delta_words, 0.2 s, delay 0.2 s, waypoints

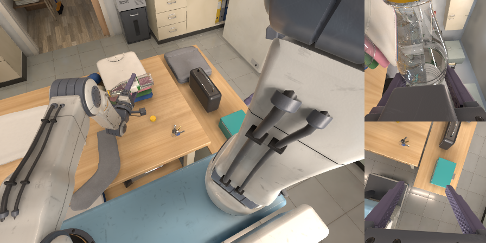R 210 375 341, -15 94 32, 79 -8 61, 80. L -213 611 620, 18 -3 98, -3 -100 -2, 59. Camera 1661, 0 83 55, 100 0 0

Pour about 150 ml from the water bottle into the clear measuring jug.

R right 0 L right 1 tipaway 0 close 3
